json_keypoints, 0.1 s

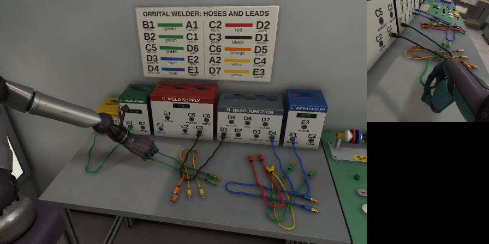R 571 -188 39, 40 -7 -91, -17 -99 0, 0, tips 18 35 106, 19 51 108, 7 45 63, -10 43 56, -22 42 51. Base. Camera -316 -541 761, 83 19 -53, 20 -98 -5
{"arm": {"points": [522.8, -179.6, 148.5, 572.9, -177.8, 39.0, 569.6, -197.6, 39.0], "thumb": [17.6, 35.2, 106.5], "index": [19.1, 50.8, 108.4], "middle": [6.7, 45.2, 63.4], "ring": [-10.4, 43.1, 56.4], "little": [-22.0, 42.0, 51.3]}, "base": [0.0, 0.0, 0.000]}

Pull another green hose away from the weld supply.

{"arm": {"points": [517.6, -126.7, 148.1, 567.6, -125.1, 38.6, 564.2, -144.8, 38.6], "thumb": [17.6, 40.8, 103.5], "index": [20.1, 44.5, 104.3], "middle": [6.6, 44.7, 63.6], "ring": [-10.5, 42.8, 56.5], "little": [-21.6, 42.1, 51.3]}, "base": [-0.2, 0.0, 0.000]}
